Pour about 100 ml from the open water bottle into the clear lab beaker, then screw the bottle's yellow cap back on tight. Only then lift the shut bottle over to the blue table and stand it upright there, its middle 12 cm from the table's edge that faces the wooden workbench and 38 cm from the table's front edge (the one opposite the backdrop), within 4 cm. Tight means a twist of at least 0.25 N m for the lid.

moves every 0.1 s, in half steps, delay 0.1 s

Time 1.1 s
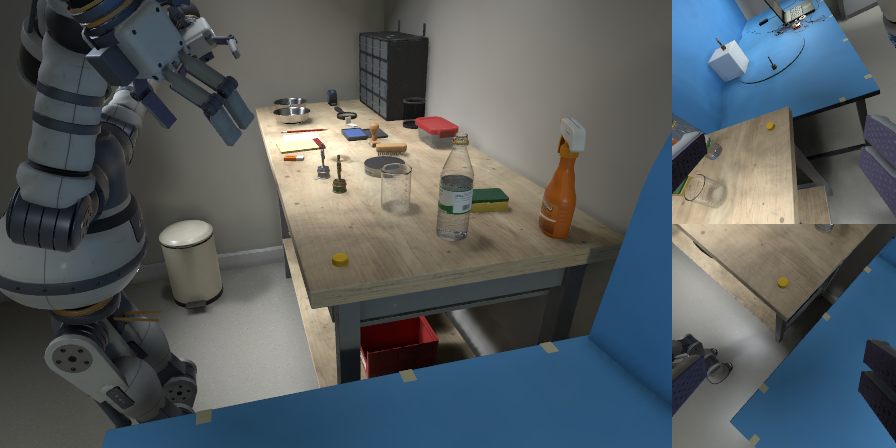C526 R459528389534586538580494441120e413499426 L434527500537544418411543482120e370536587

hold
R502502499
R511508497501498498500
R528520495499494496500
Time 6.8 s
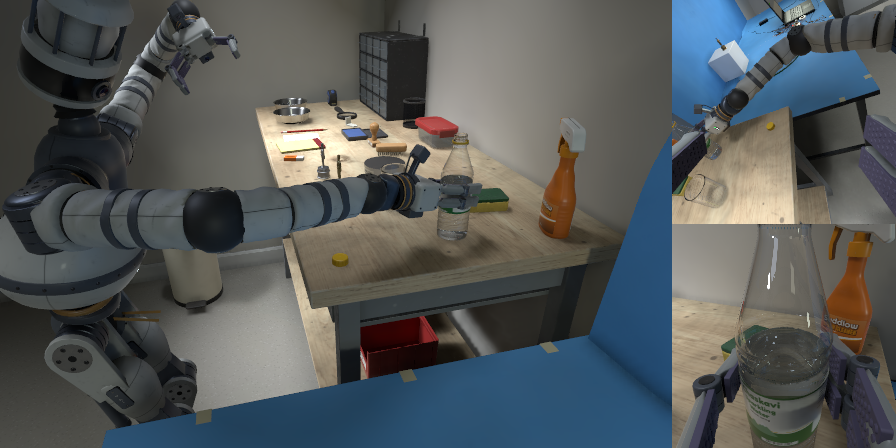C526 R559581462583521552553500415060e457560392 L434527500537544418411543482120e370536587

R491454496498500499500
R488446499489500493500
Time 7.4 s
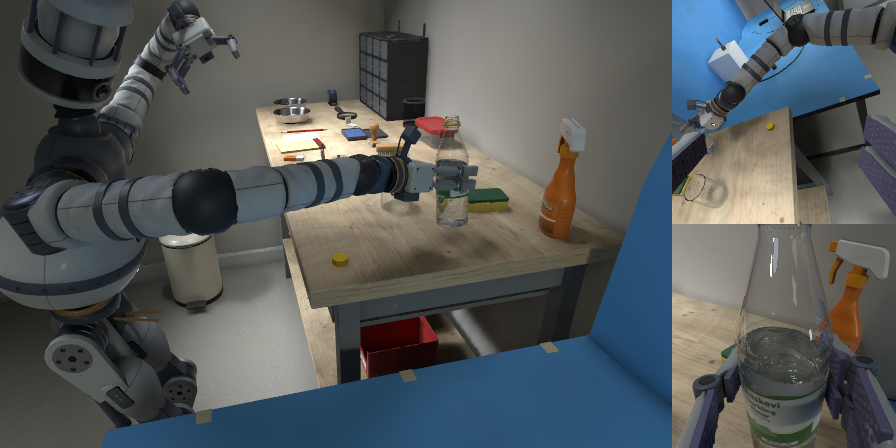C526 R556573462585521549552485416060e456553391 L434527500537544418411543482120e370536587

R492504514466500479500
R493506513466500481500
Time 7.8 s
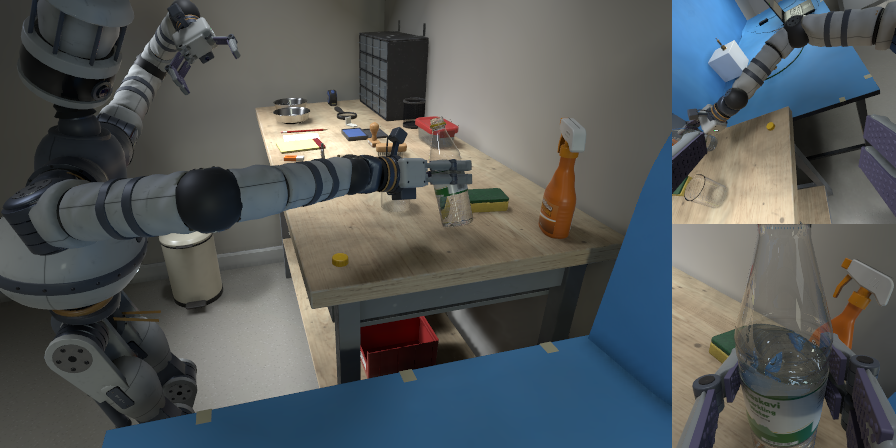C526 R555575465588519544548459422060e456553393 L434527500537544418411543482120e370536587

R491508512468500481500
R493508513466500481500
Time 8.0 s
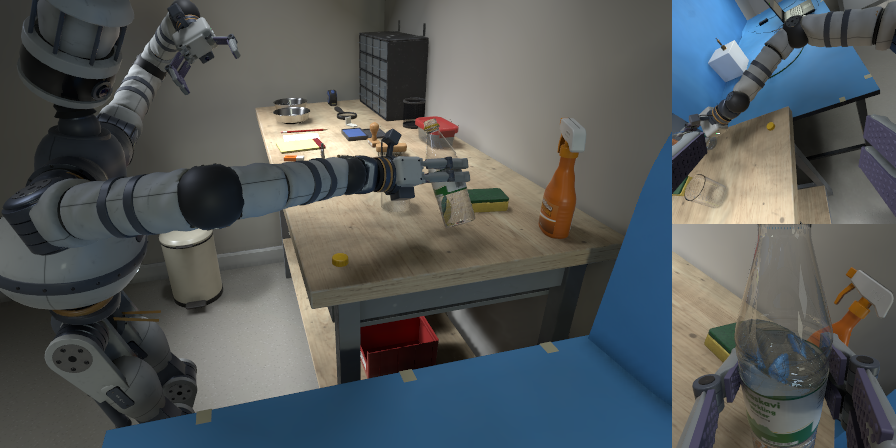C526 R554575466589518542545448427060e457552394 L434527500537544418411543482120e370536587

R492506514466502481500
R492506514466502481500
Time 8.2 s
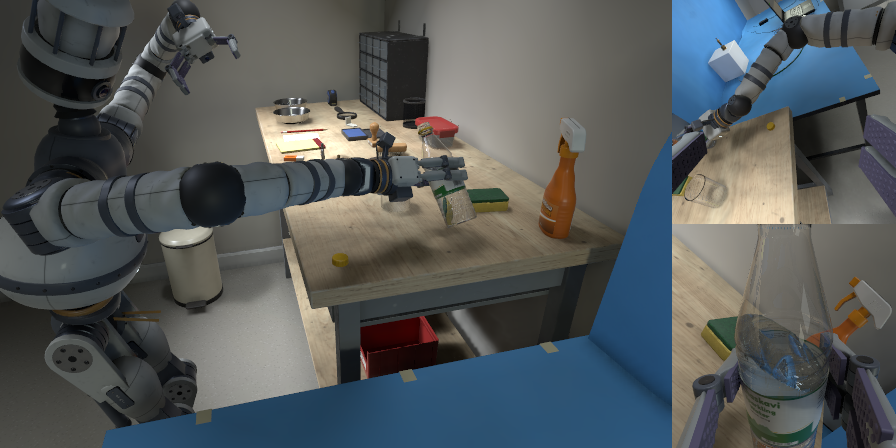C526 R553576467590517540542440432060e457552395 L434527500537544418411543482120e370536587

R490506514466500481500
R493506513468500481500
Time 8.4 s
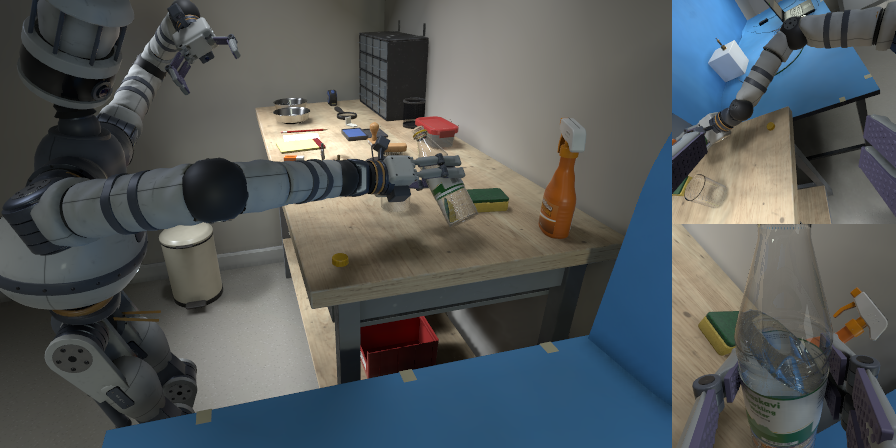C526 R552577469592515537535427441060e457551397 L434527500537544418411543482120e370536587

R493506513468500481500
R493506513468500481500
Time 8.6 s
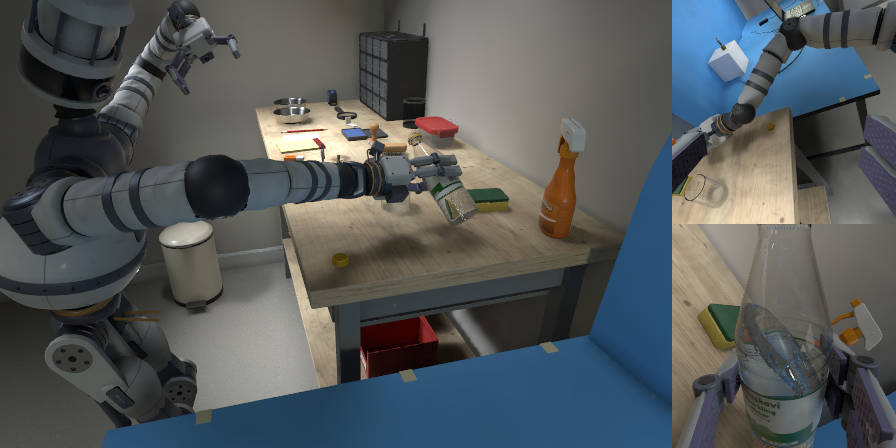C526 R552577470593512536530419450060e458551399 L434527500537544418411543482120e370536587

R493506513468500481500
R493504511475502485500
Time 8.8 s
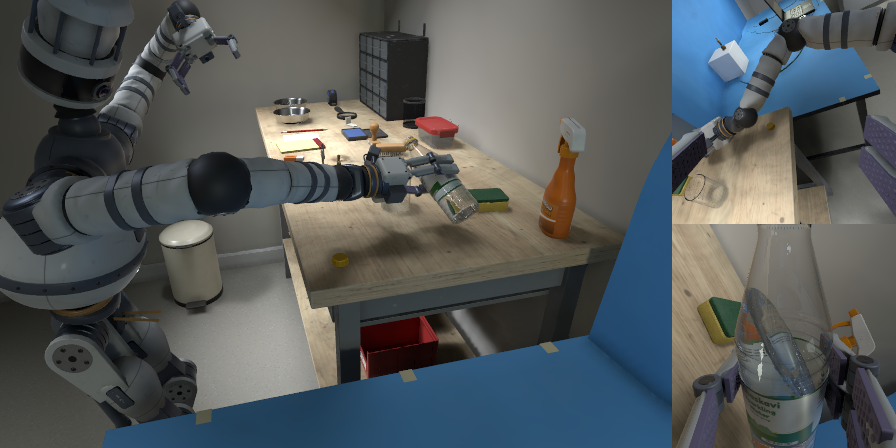C526 R551578471593510534524412460060e458551401 L434527500537544418411543482120e370536587

R496502507482502489500
R497500503489500495500
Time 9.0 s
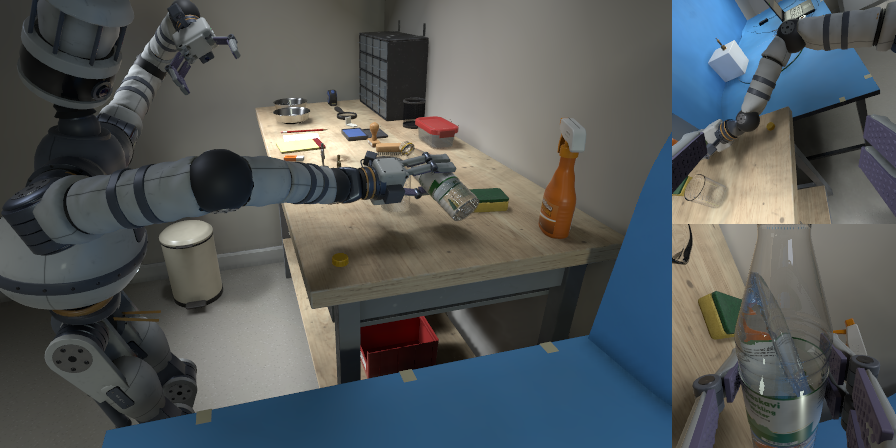C526 R550579472594507533519407468060e458550402 L434527500537544418411543482120e370536587

hold
hold
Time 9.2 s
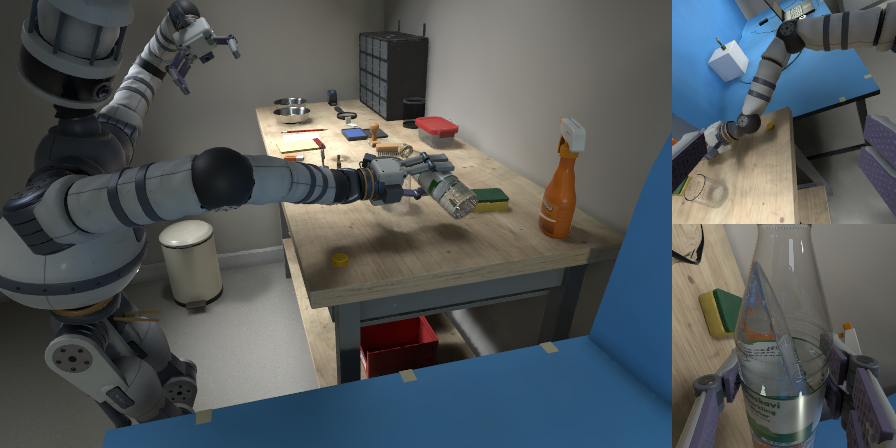C526 R550579472594507532516405472060e458550403 L434527500537544418411543482120e370536587

hold
hold
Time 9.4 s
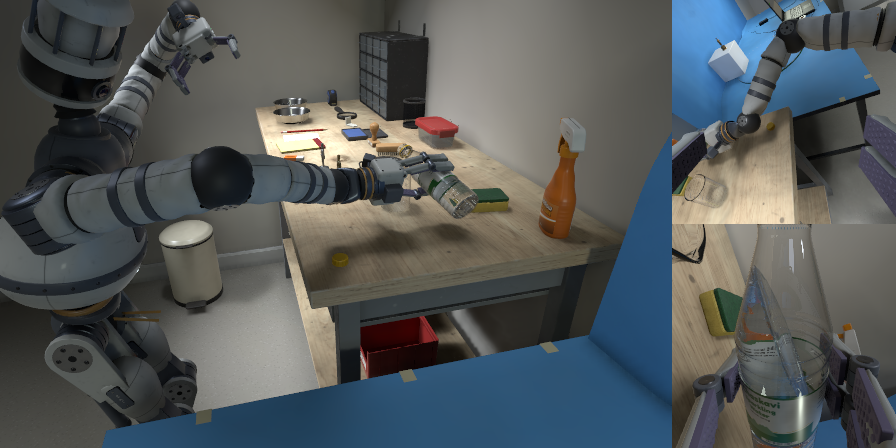C526 R550579472594507533517405472060e458550403 L434527500537544418411543482120e370536587

hold
hold
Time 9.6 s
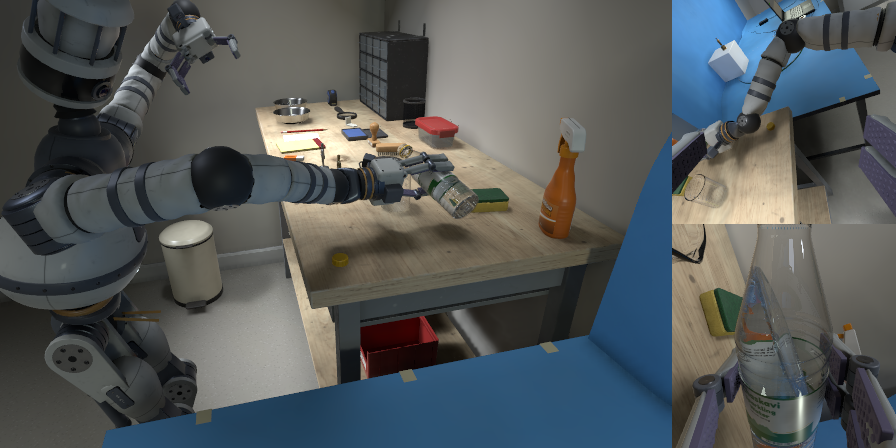C526 R550579472594507533517405472060e458550403 L434527500537544418411543482120e370536587

hold
hold
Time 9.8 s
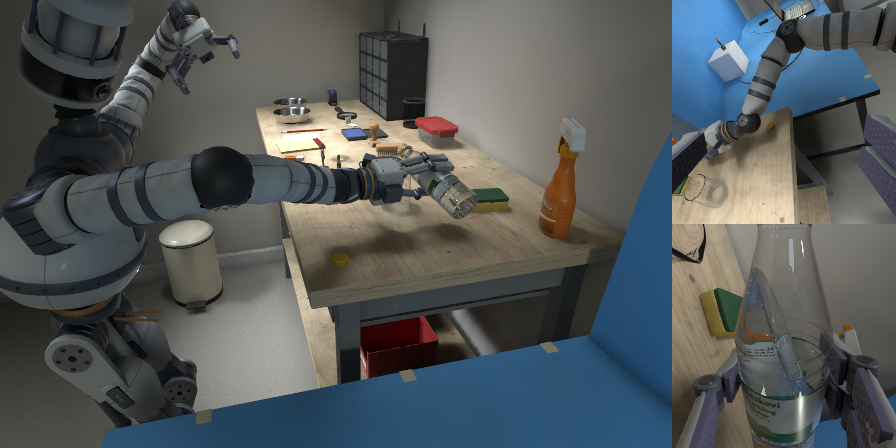C526 R550579472594507533517405472060e458550403 L434527500537544418411543482120e370536587

hold
hold
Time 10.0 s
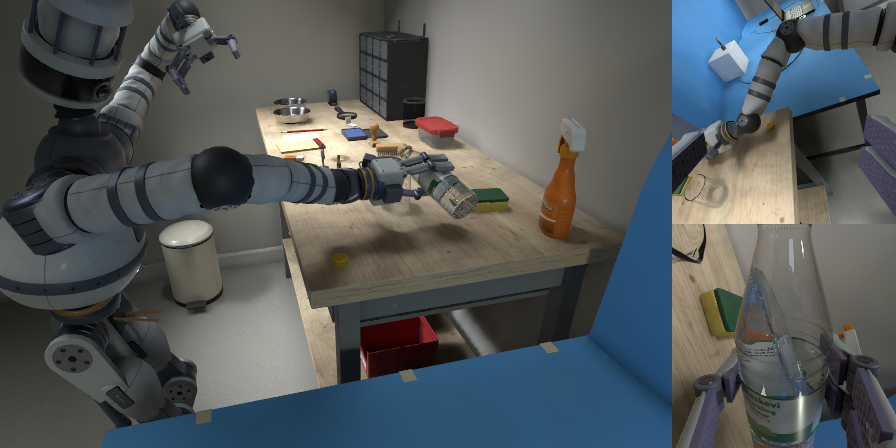C526 R550579472594507533517405472060e458550403 L434527500537544418411543482120e370536587

hold
R500498500491500494500
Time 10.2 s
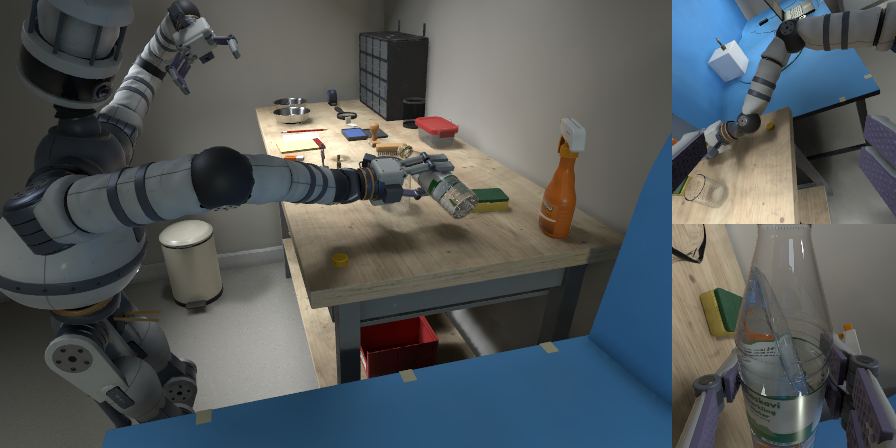C526 R550579472594507533517405472060e458550403 L434527500537544418411543482120e370536587

R501498498484500490500
R501496498480500489500
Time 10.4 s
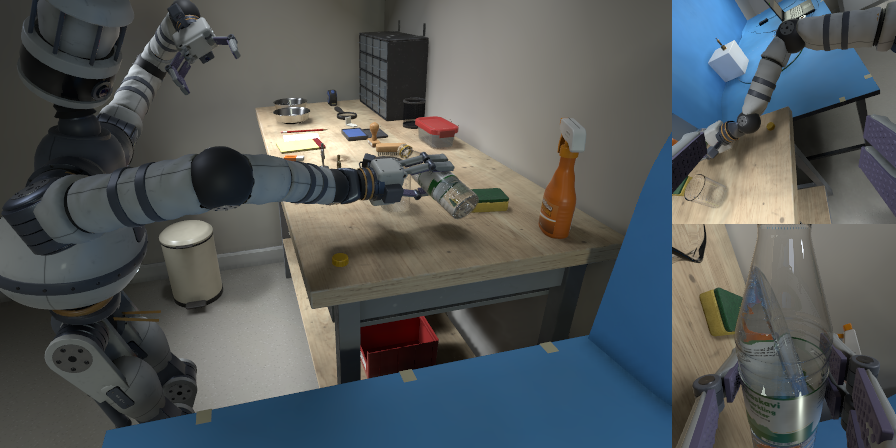C526 R550579472594506533516405474060e458550403 L434527500537544418411543482120e370536587

R499496498482502489500
R498496499486502490500
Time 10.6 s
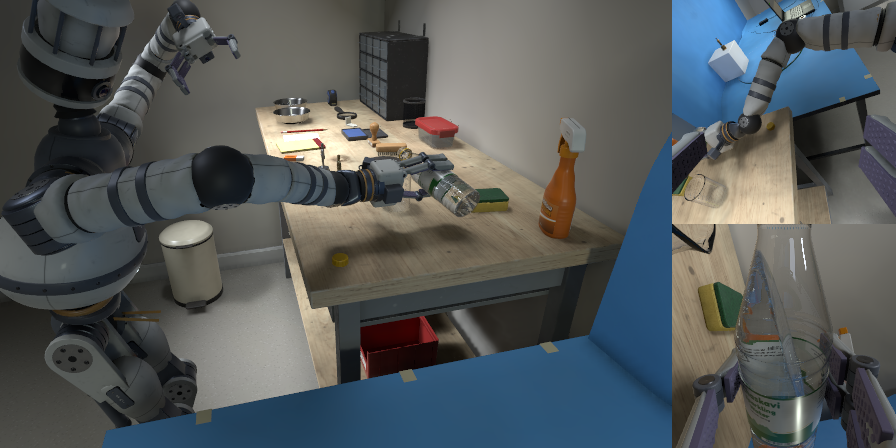C526 R550579472595505532512403480060e458550404 L434527500537544418411543482120e370536587

R499496502489500493500
R500496500491500496500
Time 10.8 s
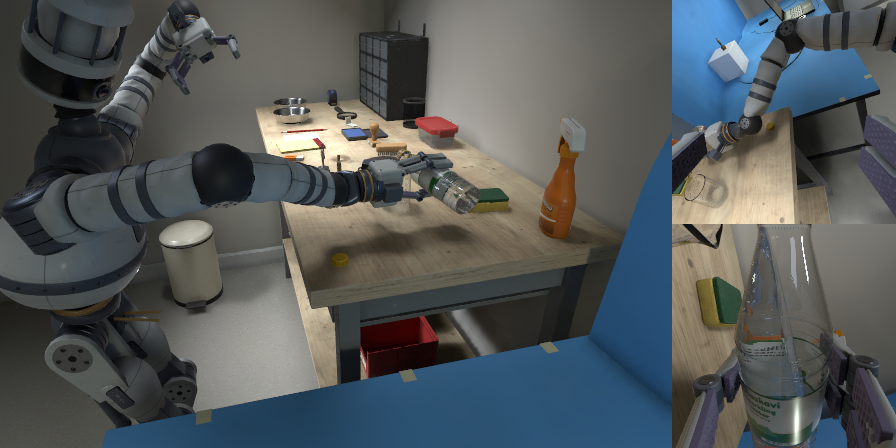C526 R550579472595503531508401485060e458549405 L434527500537544418411543482120e370536587

R500494500491500496500
R498494499491500496500
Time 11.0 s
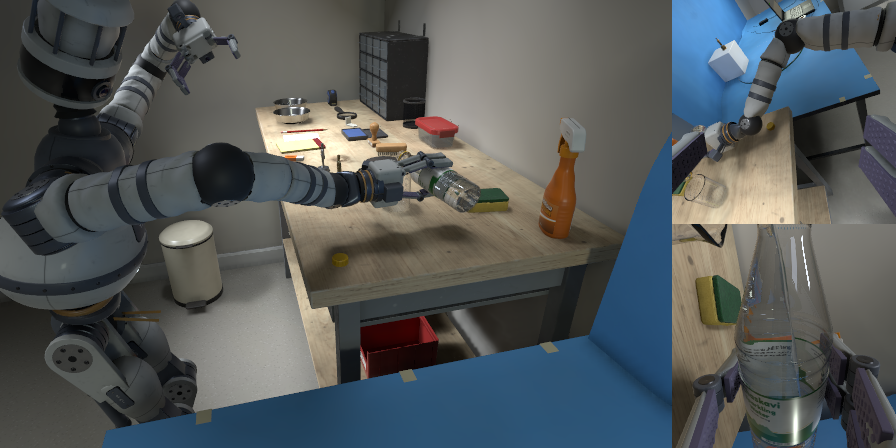C526 R550578472595502531507401488060e458549405 L434527500537544418411543482120e370536587

R499494502491500496500
R499496502491500496500
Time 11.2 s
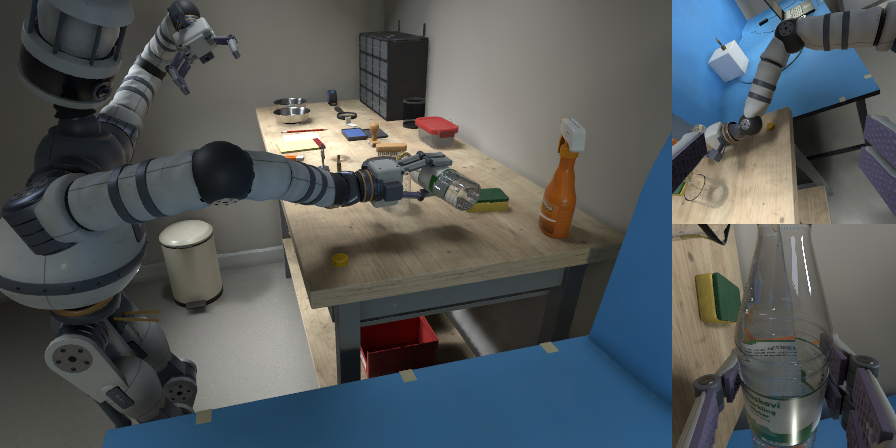C526 R550578472595502531505401490060e458549405 L434527500537544418411543482120e370536587

R499498502491500494500
hold
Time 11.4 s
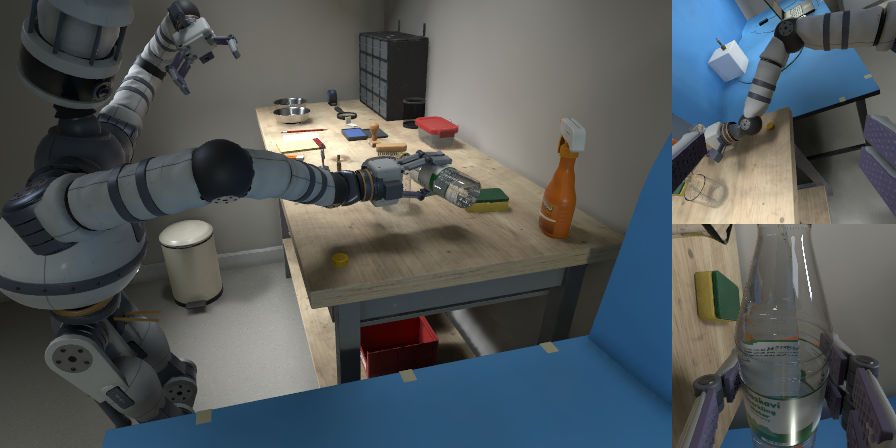C526 R550578472595501531503400494060e458548406 L434527500537544418411543482120e370536587

R498498499
hold
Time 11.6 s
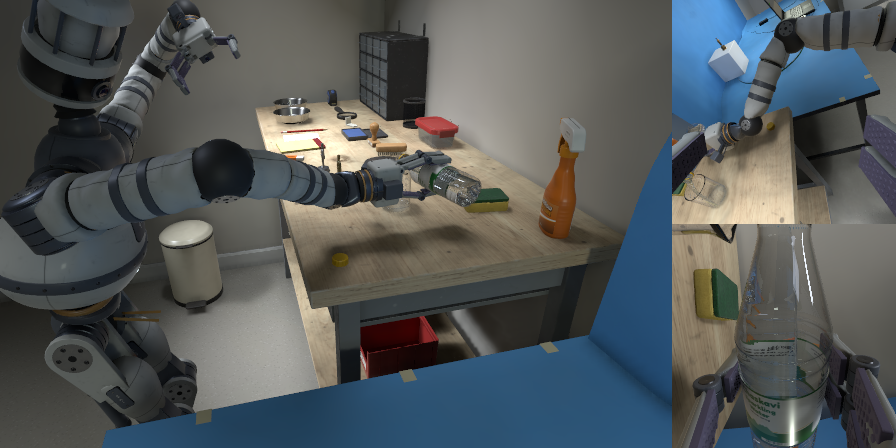C526 R550578472595500531501400496060e458548406 L434527500537544418411543482120e370536587

hold
hold
